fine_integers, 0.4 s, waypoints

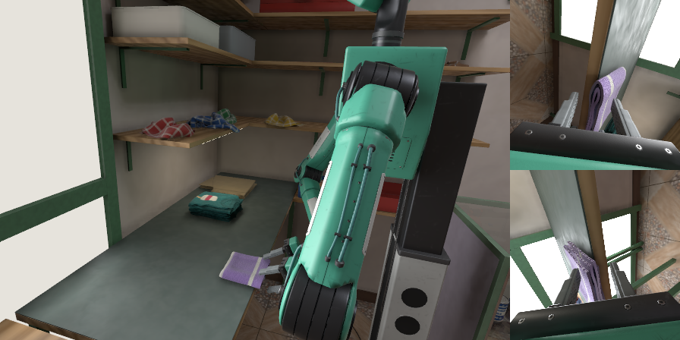R 307 45 811, 87 18 -46, -47 -2 -88, 48. L 290 141 817, 87 -13 -47, 47 2 88, 53. Base. Camera 124 867 1387, 28 -92 -28, -95 -31 5
30680,4460,81052,-16179,14172,-7890,4772,28967,14128,81716,15708,14840,8067,5332,0,0,0

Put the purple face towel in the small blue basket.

32170,4702,81300,-16184,14203,-7865,4172,31268,14056,81475,15730,14836,8082,5032,1,8,-4
